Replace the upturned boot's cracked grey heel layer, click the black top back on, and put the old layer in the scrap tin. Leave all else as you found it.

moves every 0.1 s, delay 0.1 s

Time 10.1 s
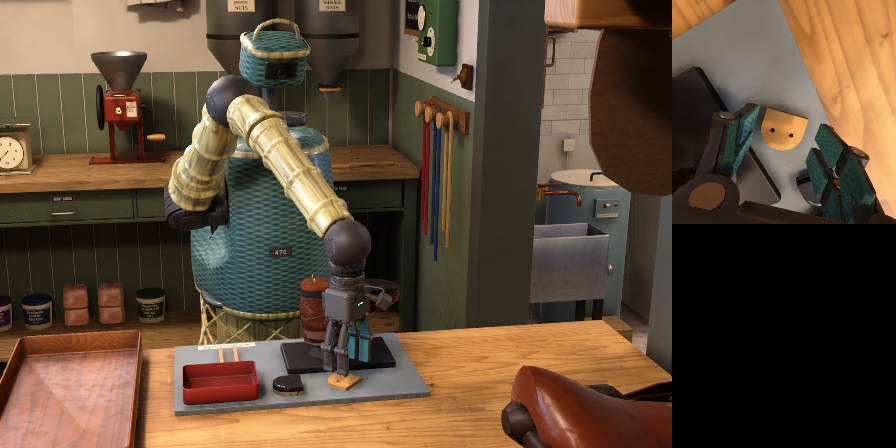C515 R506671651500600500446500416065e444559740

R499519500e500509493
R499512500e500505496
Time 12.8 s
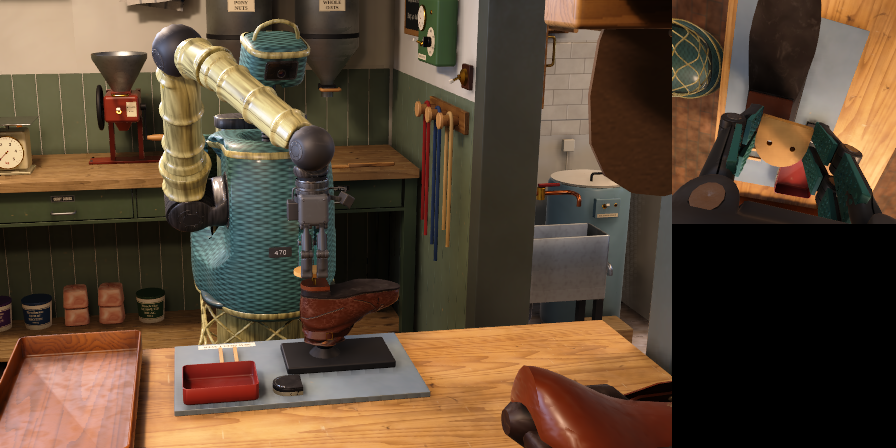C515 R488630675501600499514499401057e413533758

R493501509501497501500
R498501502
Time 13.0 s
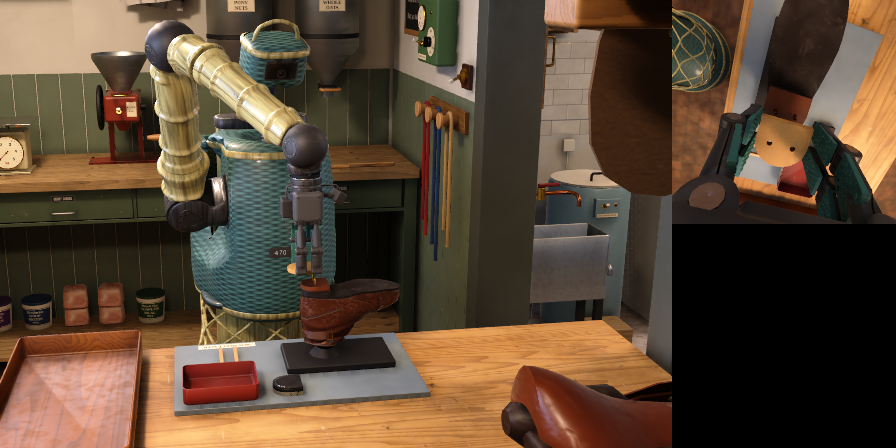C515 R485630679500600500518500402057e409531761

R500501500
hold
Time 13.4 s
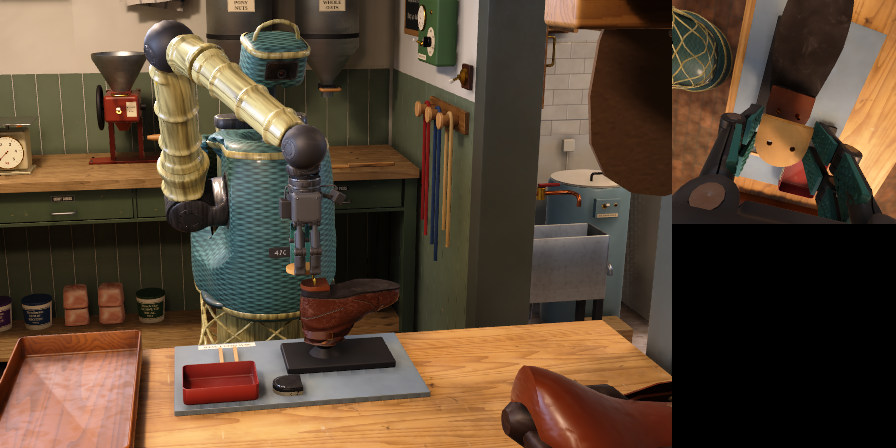C515 R485630679500600500518500402057e408531761

R512502502
R516504503
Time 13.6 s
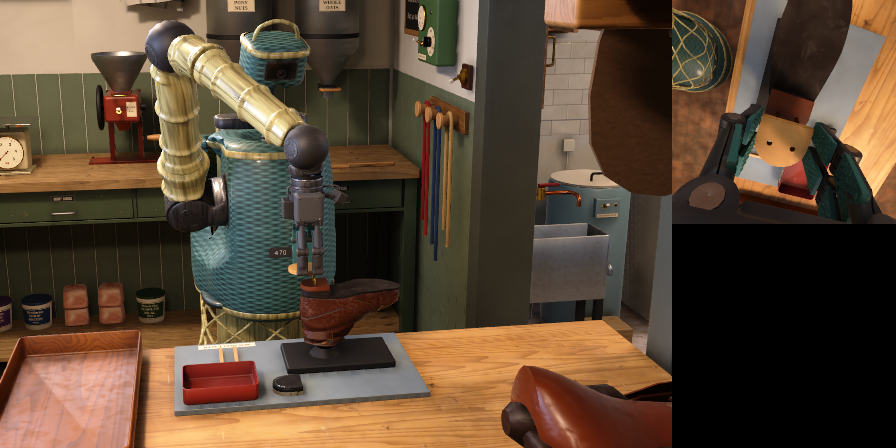C515 R488631679500600500518500402057e410531761

R516505504
R510505502
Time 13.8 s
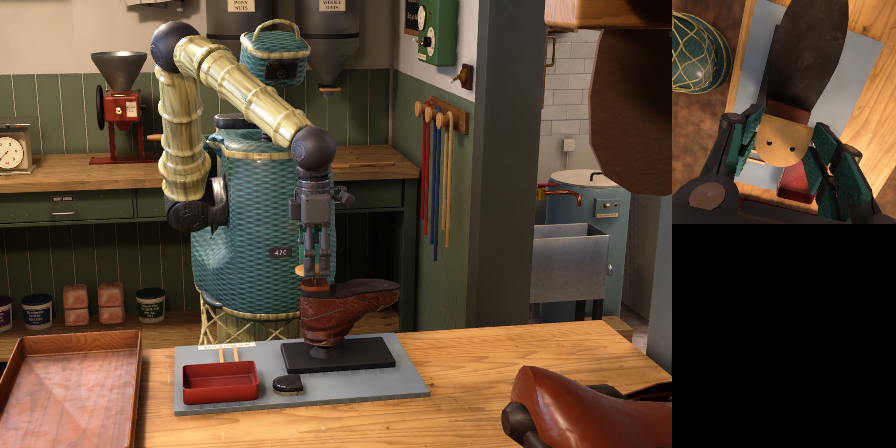C515 R491632680500600500518500402057e413532760

R503505500
R500505500
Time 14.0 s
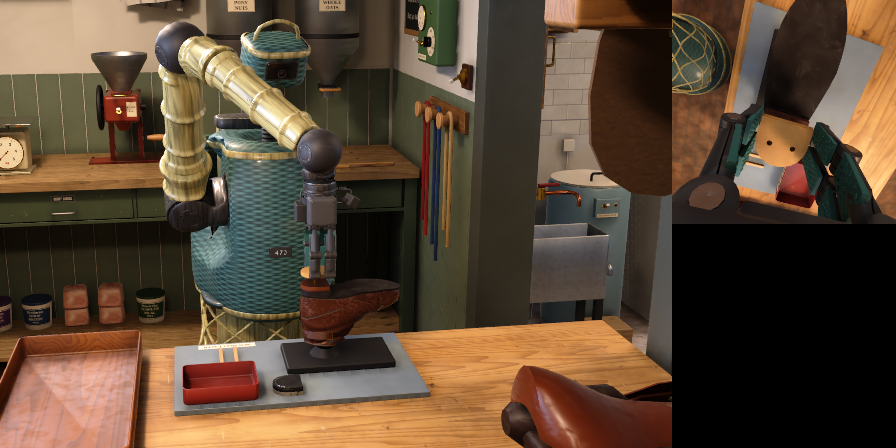C515 R492633680500600500518500402057e414532760

R500505501
R500506501500499500500
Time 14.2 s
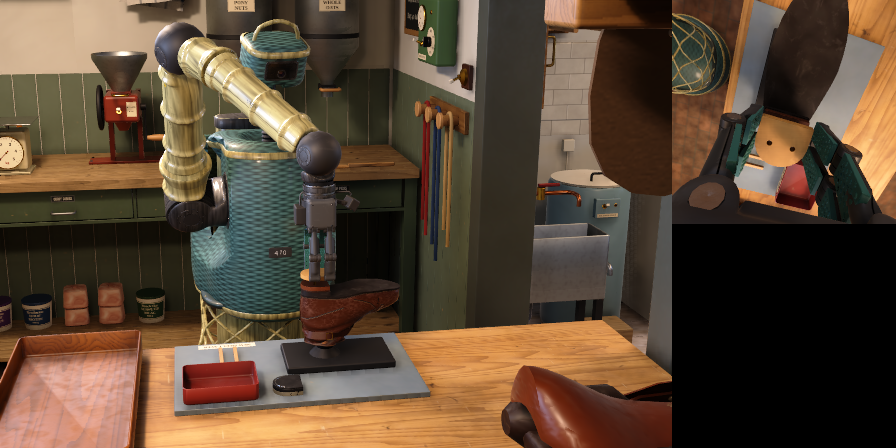C515 R492634680500600500518500402057e414532760

R500506500
R500506500
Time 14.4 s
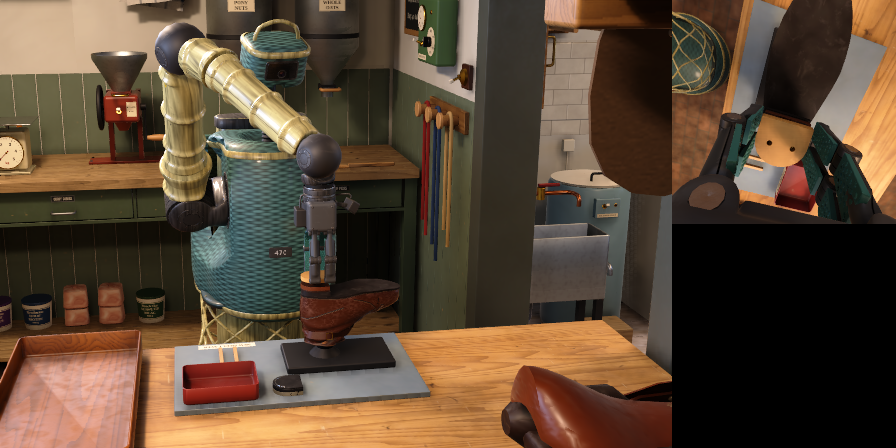C515 R492636680500600500519500402057e414533759

R500505500
R500503500
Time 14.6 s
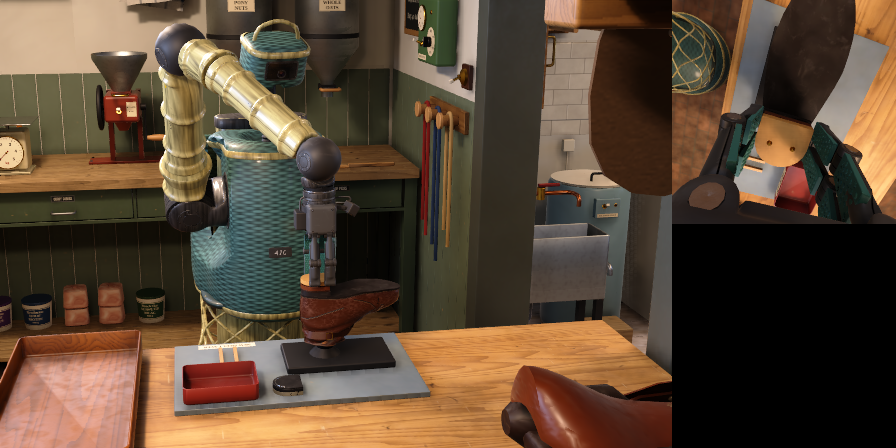C515 R492637680500600500519500402057e414533759

Re498501498
hold
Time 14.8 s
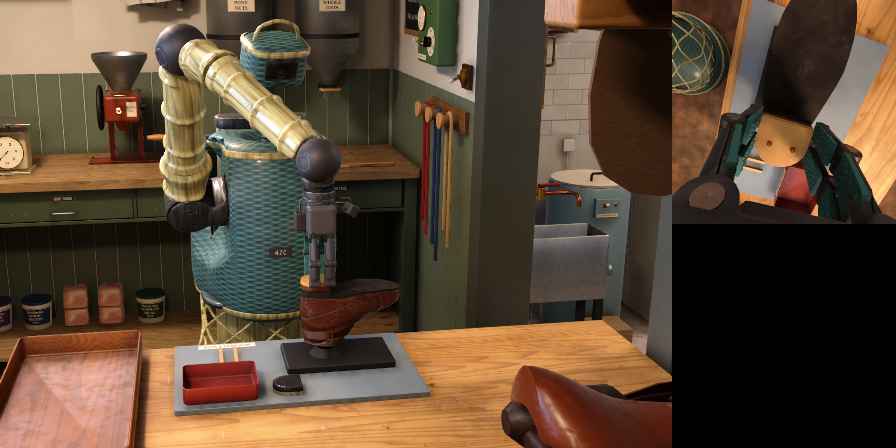C515 R492637680500600500519500402057e414533759

hold
R500501500500500500515
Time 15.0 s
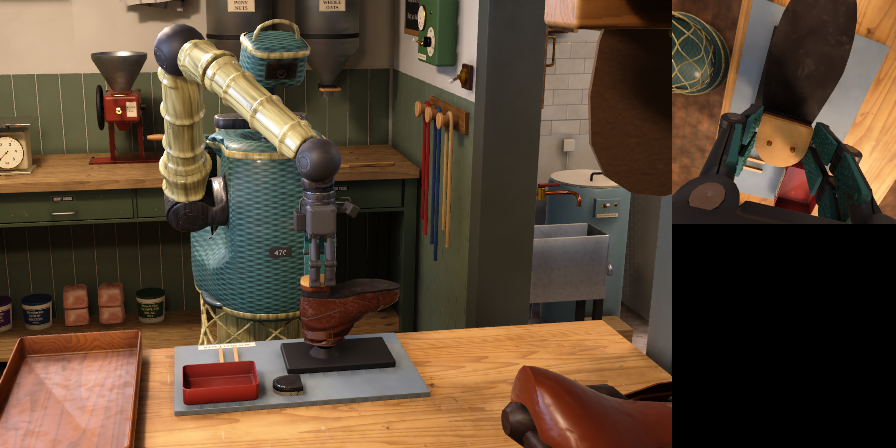C515 R492637680500600500519500402057e414533759

hold
hold
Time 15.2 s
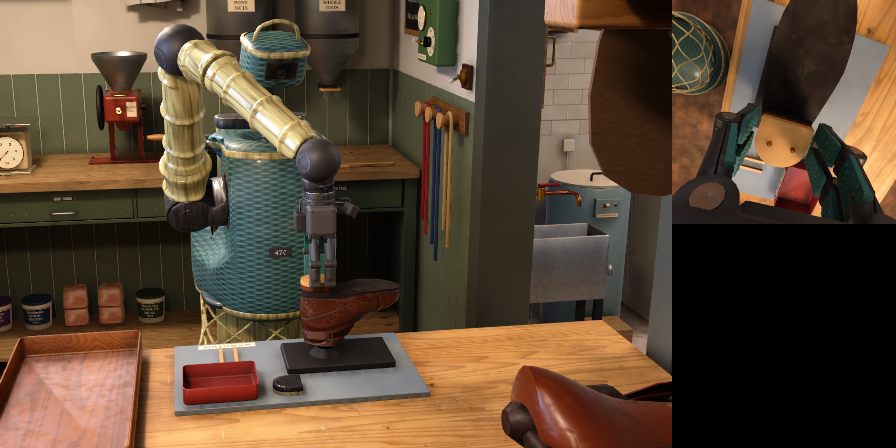C515 R492637680500600500519500402071e414533759

hold
R501498501
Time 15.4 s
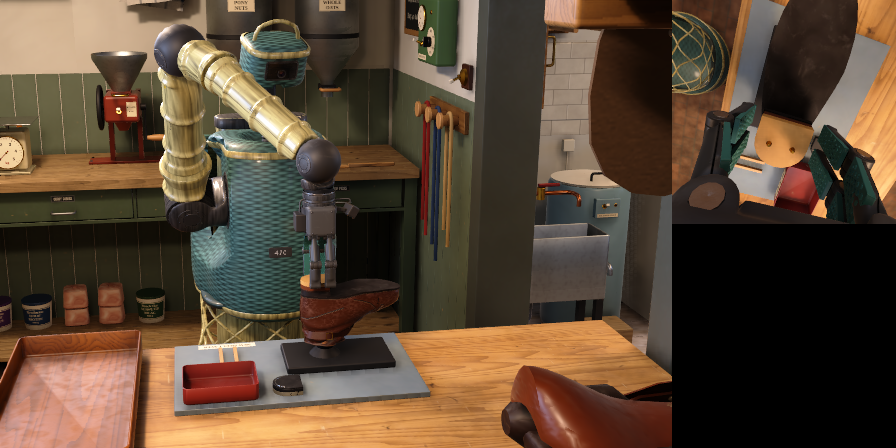C515 R492637680500600500519500402072e414533759

R501492501
R499484498
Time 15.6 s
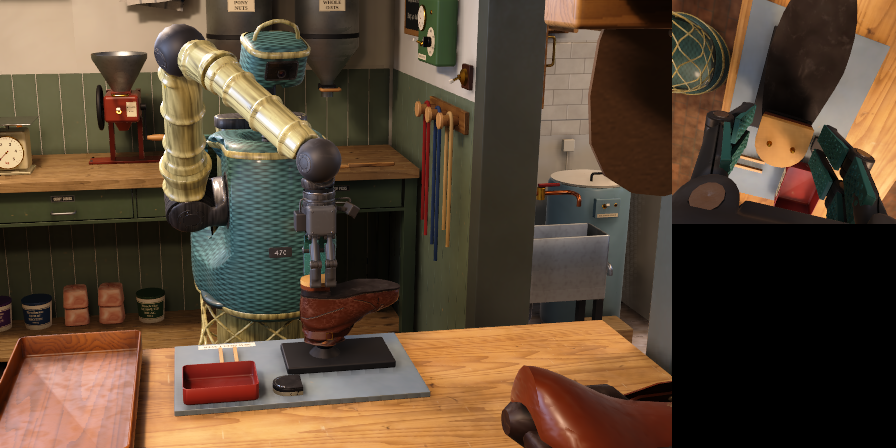C515 R492637680500600500519500402072e414533759

R494479486
R489480473e494507490
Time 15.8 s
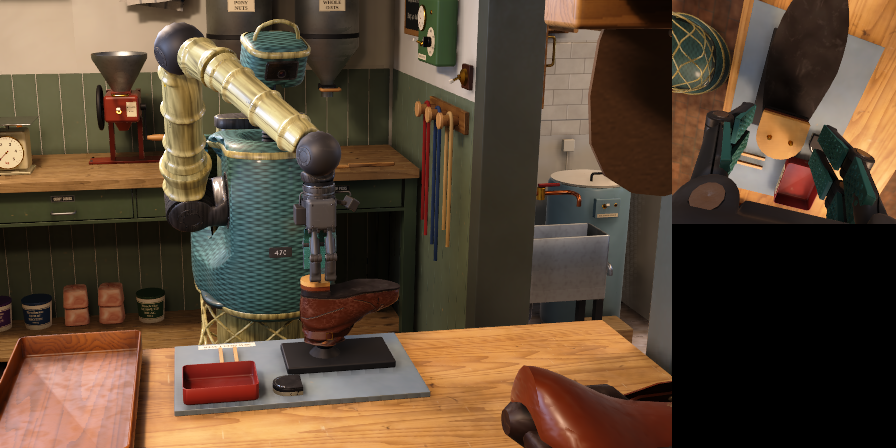C515 R491631678500600500519500402072e413533759

R485489461e494514481
R482498454e496519475
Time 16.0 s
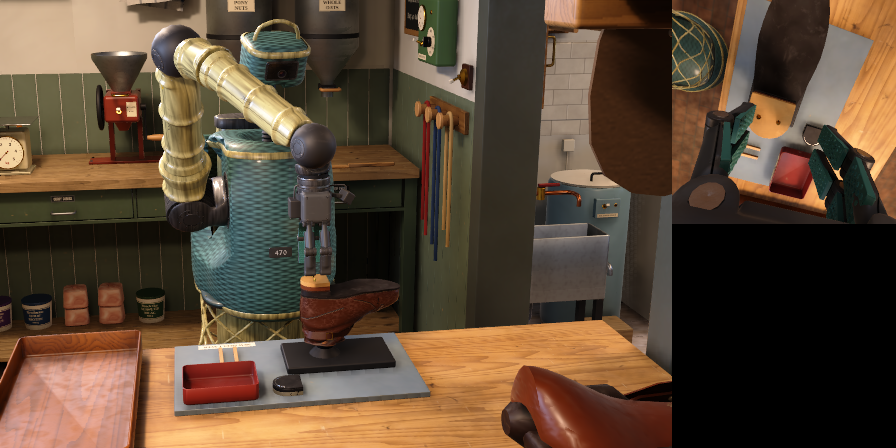C515 R488628670500600500519500402072e412535755

R482506452e499522473
R483514455e500523472
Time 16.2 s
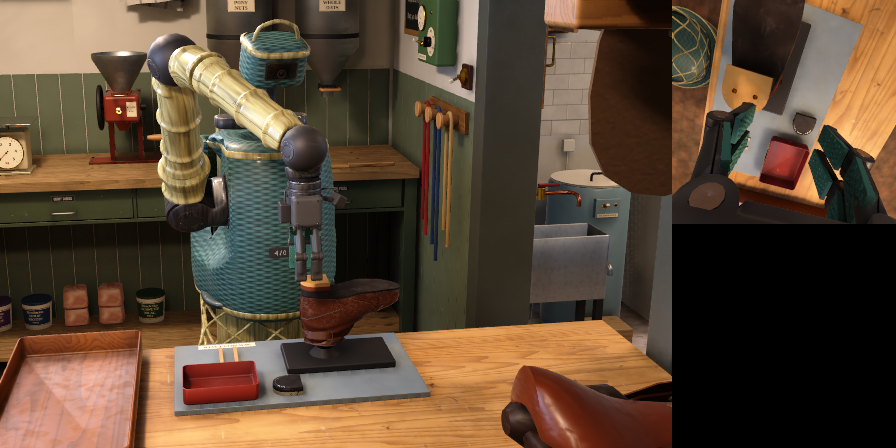C515 R484629659500600501519501402072e411540749

R485528463e501524474
R489540472499501500500e502523477
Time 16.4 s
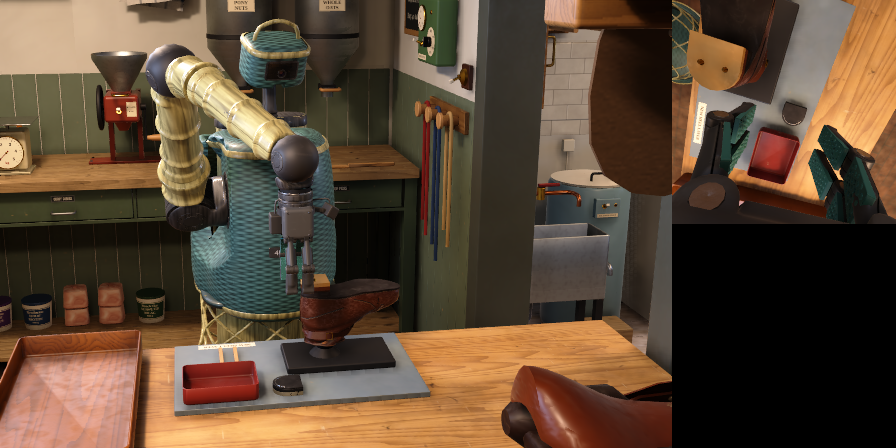C515 R481632652500600501519501402072e411543746

R494548484e503520481
R498551493e503517484
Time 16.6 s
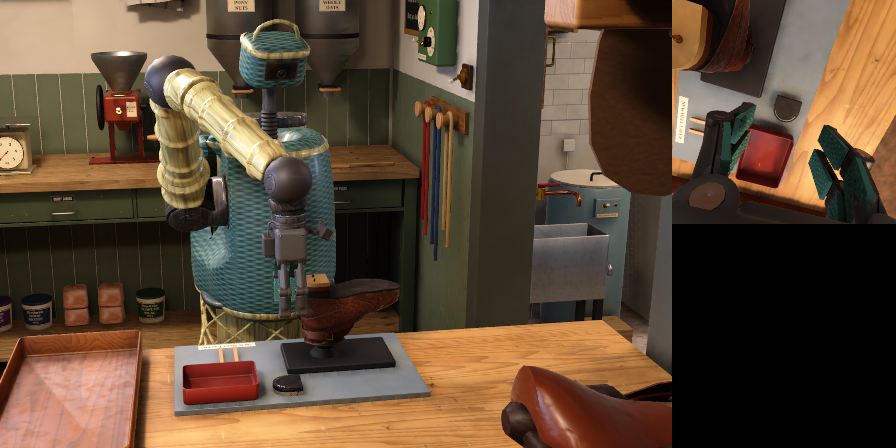C515 R479642646501600501518501402072e412549741

R500551499e504516486
R500547500e505515488
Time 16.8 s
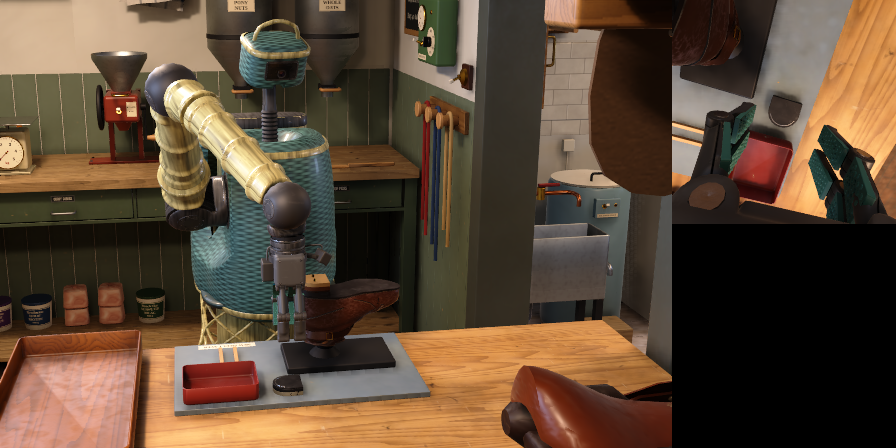C515 R479653645500600500518500402072e412553737

R500536501e504511491
R500522501e502507494
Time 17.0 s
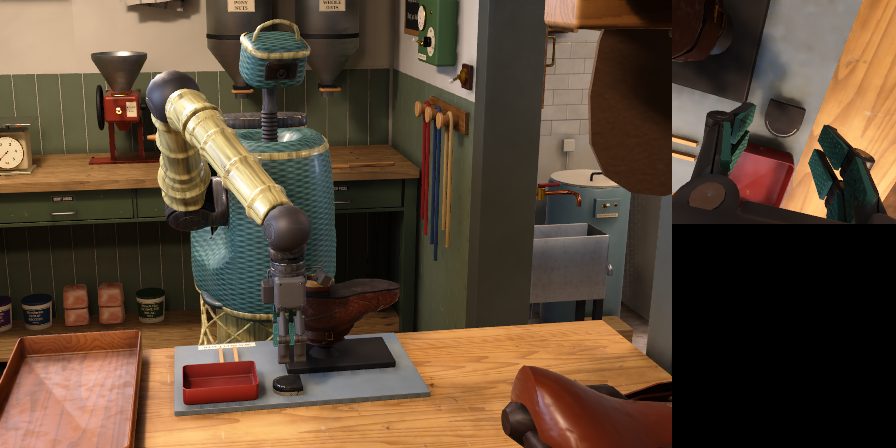C515 R479664645500600500518500402072e413556734

R500509501e501503497
Re500501499
